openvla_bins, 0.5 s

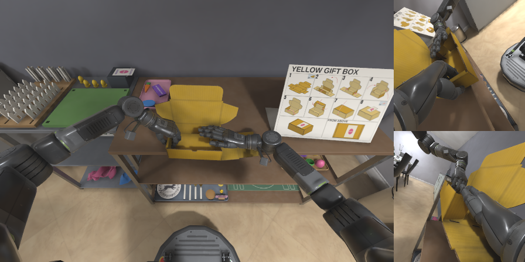R 73 79 671, -67 48 57, -71 -64 -30, 29, tips 53 104 74, 27 143 97, 4 153 102, -17 144 98, -40 122 86. L -113 56 659, 0 64 77, -100 -1 1, 5, tips 15 -39 123, 21 -58 125, 4 -60 125, -12 -60 121, -27 -60 109. Base. Head 0 49. Camera 1396, 0 -64 -77

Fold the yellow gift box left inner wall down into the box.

128 128 128 128 128 128 78 126 128 128 128 128 128 128 128 128 128 128 128 128 128 128 128 130 130 128 128 128 0 128 128 128 128 128 128 128 128 128 128 128 128 128 128 128 128 128 128 128 128
